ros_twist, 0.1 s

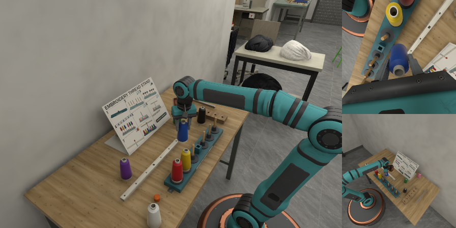R 464 -79 198, 1 0 -100, 78 63 0, 47. Base. Camera 127 733 883, 37 -74 -57, -89 -45 1

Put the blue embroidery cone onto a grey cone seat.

twist: {linear: {x: -0.139, y: 0.028, z: 0.049}, angular: {x: 0.00, y: 0.00, z: 0.00}}
gripper: {position: 0.037}
cmd_vel: {linear: {x: 0.000, y: 0.000}, angular: {z: 0.00}}
